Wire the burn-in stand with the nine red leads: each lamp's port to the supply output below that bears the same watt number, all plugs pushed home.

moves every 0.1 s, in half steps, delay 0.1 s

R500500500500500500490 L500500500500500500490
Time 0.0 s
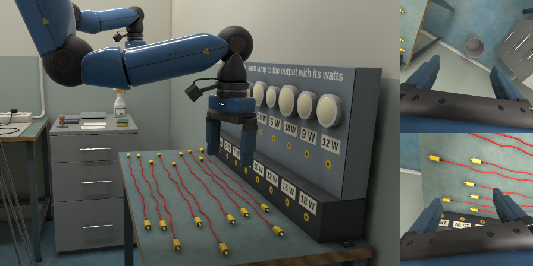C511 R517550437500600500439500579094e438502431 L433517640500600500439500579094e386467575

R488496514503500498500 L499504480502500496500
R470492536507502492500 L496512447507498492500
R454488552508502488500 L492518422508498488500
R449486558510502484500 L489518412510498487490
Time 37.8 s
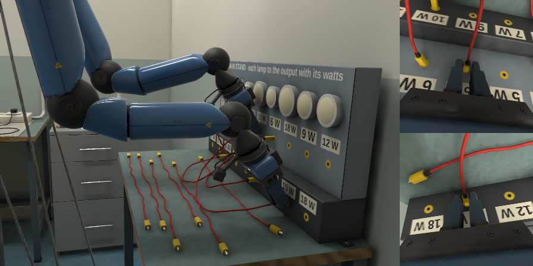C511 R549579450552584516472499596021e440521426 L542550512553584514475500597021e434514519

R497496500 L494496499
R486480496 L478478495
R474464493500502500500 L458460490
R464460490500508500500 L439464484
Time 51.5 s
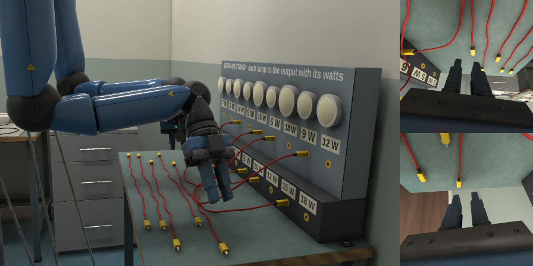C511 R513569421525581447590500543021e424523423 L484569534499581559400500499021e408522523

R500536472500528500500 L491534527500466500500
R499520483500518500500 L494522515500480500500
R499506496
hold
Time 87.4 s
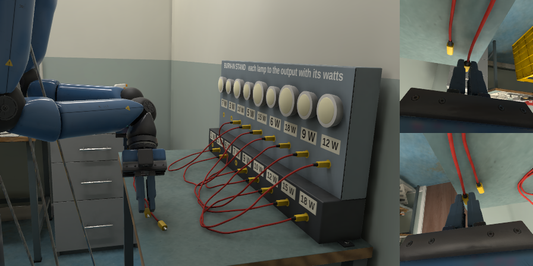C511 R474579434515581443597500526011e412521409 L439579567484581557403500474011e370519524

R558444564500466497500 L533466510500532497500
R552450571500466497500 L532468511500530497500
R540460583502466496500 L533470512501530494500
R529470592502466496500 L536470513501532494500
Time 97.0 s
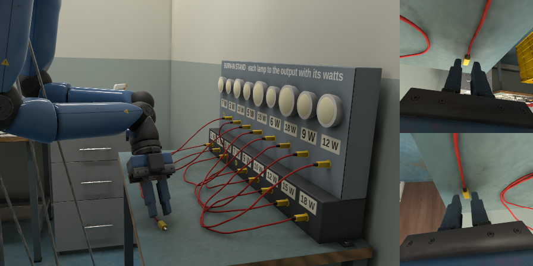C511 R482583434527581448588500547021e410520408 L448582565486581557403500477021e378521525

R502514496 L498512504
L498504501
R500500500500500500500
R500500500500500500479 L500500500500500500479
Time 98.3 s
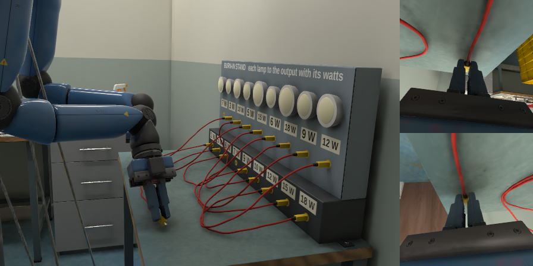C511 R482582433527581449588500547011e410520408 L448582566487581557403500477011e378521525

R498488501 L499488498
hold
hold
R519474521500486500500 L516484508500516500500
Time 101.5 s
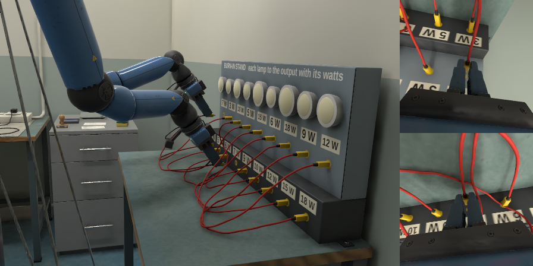C511 R516579525556581516473500596011e442517450 L509550587556582515474500597011e411521537

R523498507 L523500507
R543496512500500503500 L543498512
R543496512 L542496510
R532498508 L532498508
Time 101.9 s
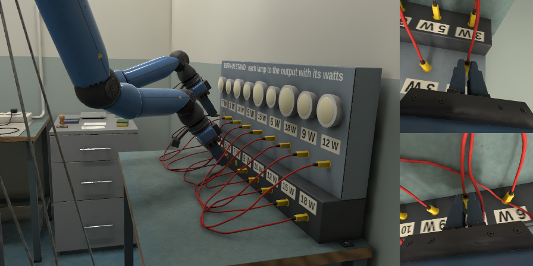C511 R522578527555582515473500596011e445515453 L515550589556582515474500596011e415520539

R522498505 L522498505
R518498504 L519496505
R522498505 L523496507
R528498506 L527496509
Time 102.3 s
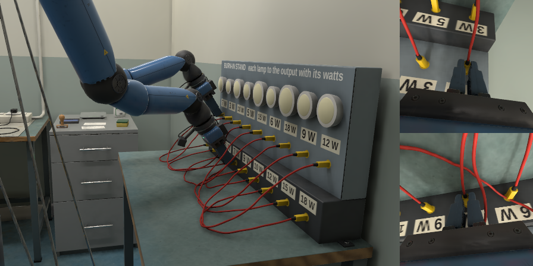C511 R525579528554583515473500596011e448513456 L518550590554583515474500596011e420518541

R526498507
hold
L517500505
hold
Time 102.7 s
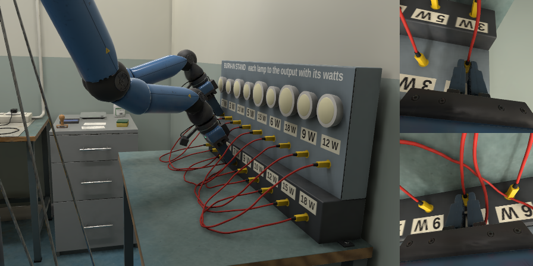C511 R527578529553583515473500596011e450512457 L520550591554583515474500596011e421518542

hold
R510500503502500499500 L510500503502500499500
R504500502500500500510 L503500500500500500510
R503500500 L503500500
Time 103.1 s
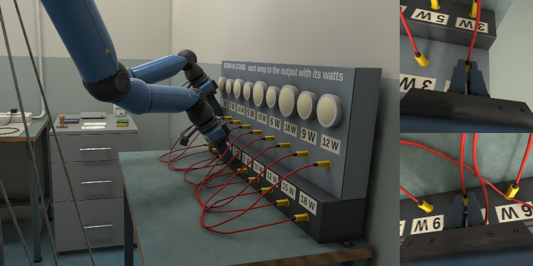C511 R527578529553583515473500596011e450512457 L520550591554583515474500596011e422518542

L503500500
hold
hold
hold
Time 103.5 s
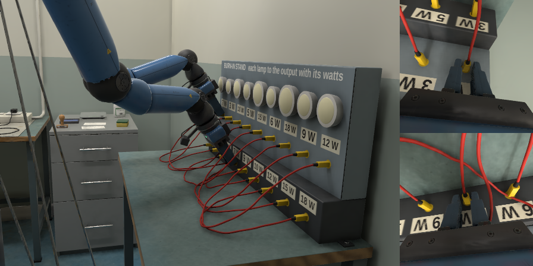C511 R527578529553583515473500596021e450512457 L520550591554583515474500596021e421518542

R496496498 L497498500
R481476495 L486482496
R464454490 L475470491
R453444486 L467470490
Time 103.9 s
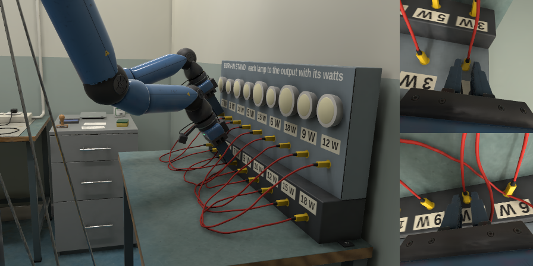C511 R525575528553583515473500596021e448513455 L519548590554583515474500596021e420518542

R448444485 L460476488
R441444483 L454484488
R435442480500500500504 L452490487502500499500
R440442466 L448494485
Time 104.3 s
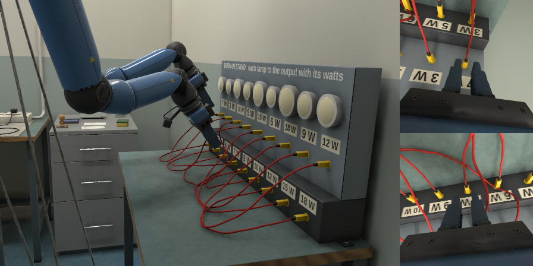C511 R512563524553583516473500596021e440518448 L509543588555583515474500596021e415520539

R452442449500502497513 L443494486499498498506
R477448432 L440494489499498498500
R499454422500500497522 L440496489502500499517
R509460419 L439496494502500499500
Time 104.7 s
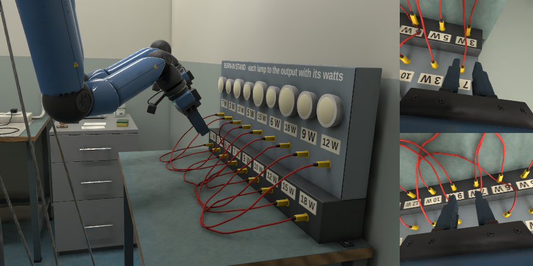C511 R504550512555582516473499596040e433521438 L496542585556582515473500596033e405522533

R513462420499500498507 L442496500502500499512
R513464426 L444496504
R509466434500502497500 L450496504
R506478459 L468498502
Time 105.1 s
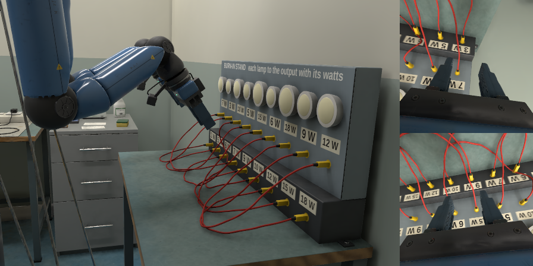C511 R507542495556581516473499596050e429523428 L484541585556581516473500596050e396523527

hold
hold
hold
R500500500
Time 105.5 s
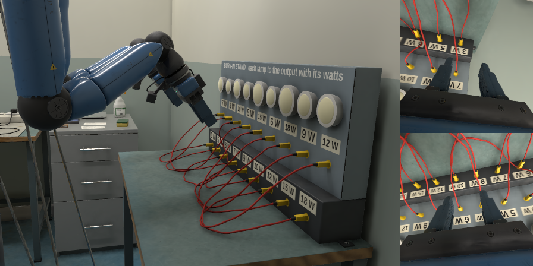C511 R508540492556581516473500596050e427523426 L481541585556581516473500596050e394523525

L500498500499500498500
L509500480500500497492
L529506444501498494500
L543508420502500493484
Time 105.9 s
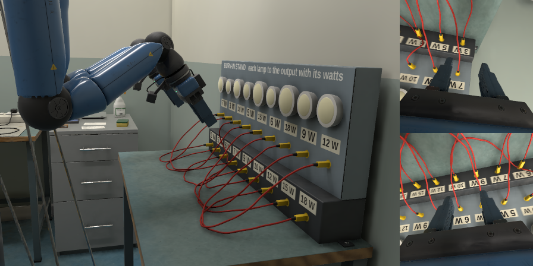C511 R507540492557581516473500596050e427523426 L483541582557580516473500596050e393523525

L548508413502500493500
L550510415501500492476
L550512415503500490500
L552522428503500490496
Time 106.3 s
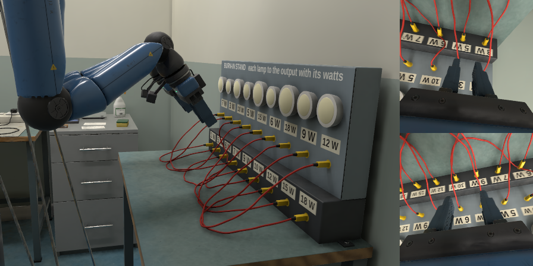C511 R508540492556581516473500596050e427523426 L494543563562577518472500596026e388522523

L559540446501500492500
L562554469501502492500
L563562489501502492500
L558564502501500494500
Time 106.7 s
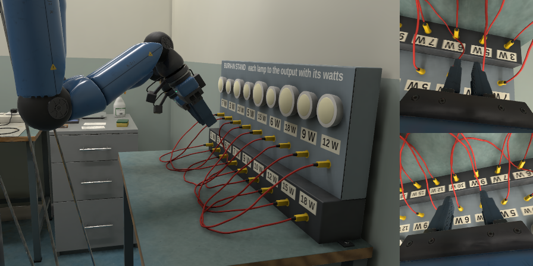C511 R507540492557581516473500596050e427523426 L507553553566572519472500596022e390523525

L552560507499500496500
L544550511500500497500
L537542511
L527528509
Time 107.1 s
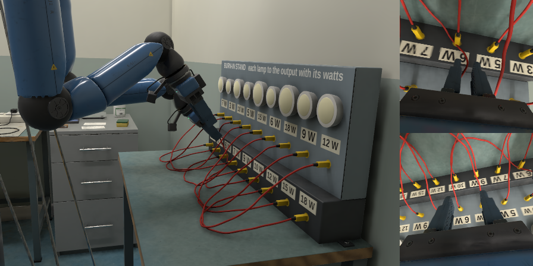C511 R508540492556581516473500596050e427523426 L518565554568571519472500596022e398523527

hold
hold
hold
L498500501500500500478
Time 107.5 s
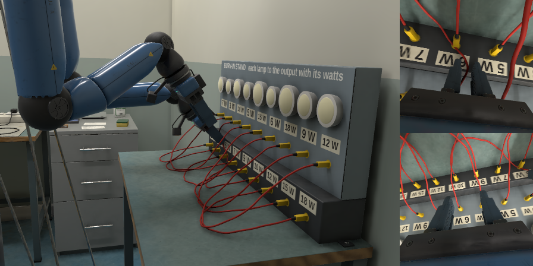C511 R508540492556581516473500596050e427523426 L520568555568571519472500596022e402523528

hold
hold
hold
R500500500
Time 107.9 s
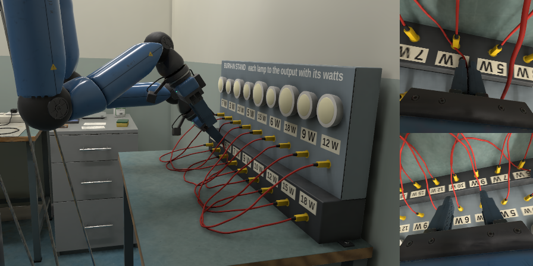C511 R508540492556581516473500596050e427523426 L520568555568571519472500596006e402523528

hold
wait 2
L501494489
L505488478
L507486474
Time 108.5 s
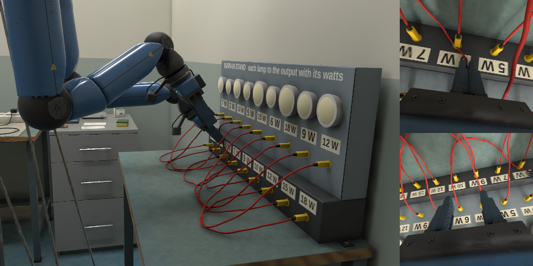C511 R508540492556581516473500596050e427523426 L520567554568571520472500596006e402523528

L507486474
L506486475
L504488476
L504486476
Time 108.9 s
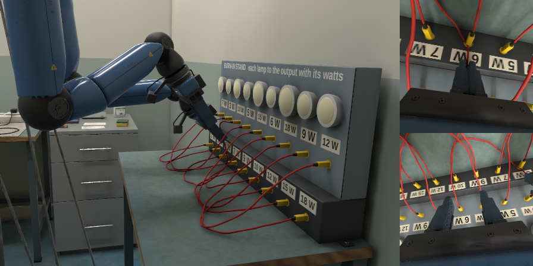C511 R508541492556581516473500596050e427523426 L522565548568571520472500596006e402523528

L503486478
L500488477
L497492480
hold
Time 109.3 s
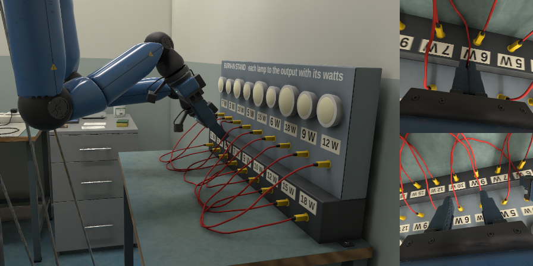C511 R508540492557581516473500596050e427523426 L522562543568571520472500596005e403522527

hold
L500502500
hold
L497500500500500500516
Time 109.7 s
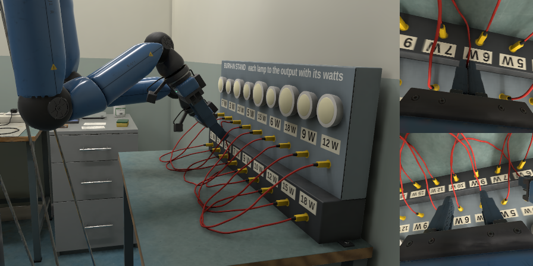C511 R508541492556581516473500596050e427523426 L522562542568571519472500596005e402522527

hold
L500498500
hold
hold
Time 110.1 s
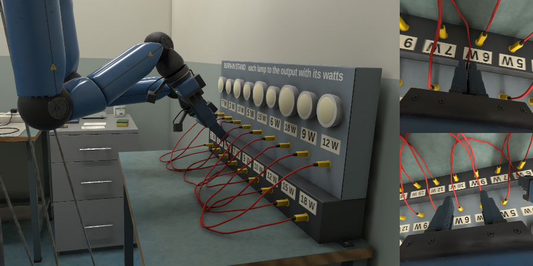C511 R507540492557581516473500596050e427523426 L522562542568571519472500596014e402522527

hold
L497496500
L483482495
L465468492
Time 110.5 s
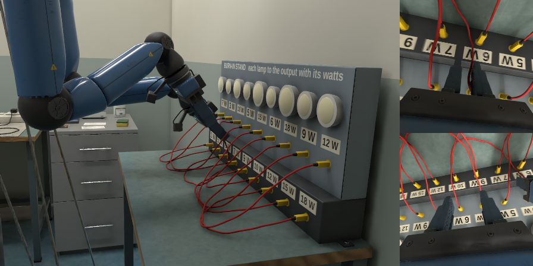C511 R508541492556581516473500596050e427523426 L522561542568571519472500596021e402523527

L454466493500500503500
L446474497498500507500
L441484503497500510500
L441492509497500512500
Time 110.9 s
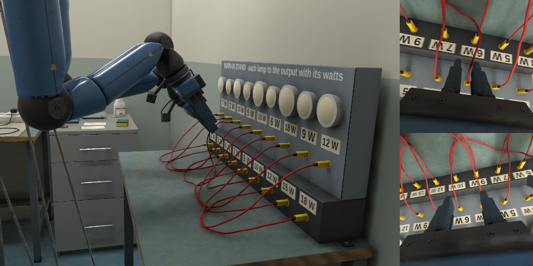C511 R507540492557581516473500596050e427523426 L511555541566573519472500596021e394523527

L462496507
L487500503
hold
hold
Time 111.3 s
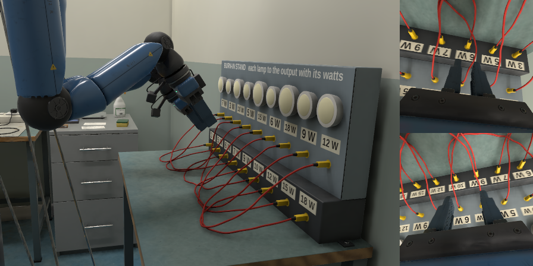C511 R507540492557581516473500596050e427523426 L504554542562576518472500596021e389522526

L523524500498500504500
L543548499497500510500
L550556501497500510500
L545556505498502507500
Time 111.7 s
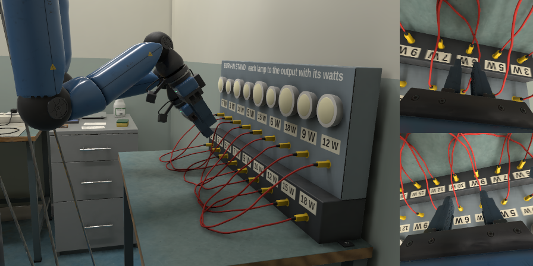C511 R507540492557581516473500596050e427523426 L510561542559579517472500596021e395523527

L537554511499502506500
L530548515
L521536519
L511528524
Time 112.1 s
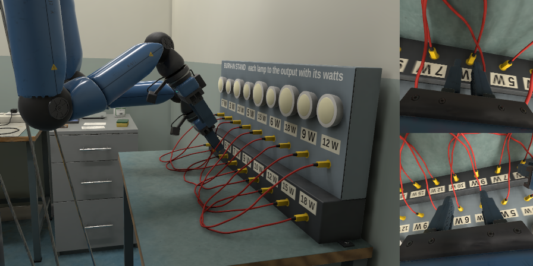C511 R508541492556581516473500596050e427523426 L518573545556581516473500596021e405522528

L509526518
L511524507
L507516502
hold
